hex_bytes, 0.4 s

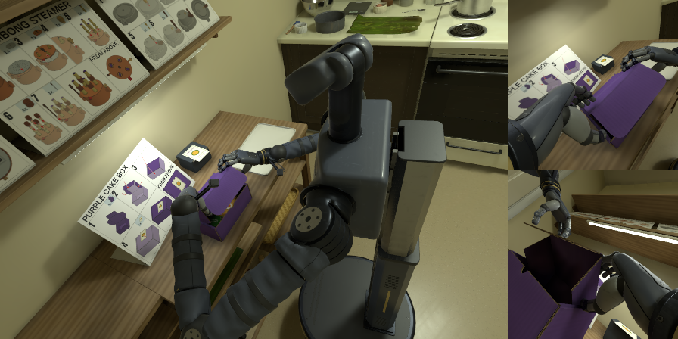R -277 814 815, -87 43 -25, -40 -90 -17, 62, tips 15 9 124, 21 85 125, 4 86 125, -13 86 122, -27 88 110. L -334 751 622, 12 96 26, 57 15 -81, 63, tips 15 -7 124, 21 -86 125, 4 -85 125, -12 -86 122, -27 -88 109. Base. Camera 950, -15 70 70, 98 20 0

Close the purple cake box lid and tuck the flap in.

8008008008008008004B28077E88027FC80580D800800800800800800800800800A447318D28014C63F4575800800800800800800800800800800800800800800800800800800
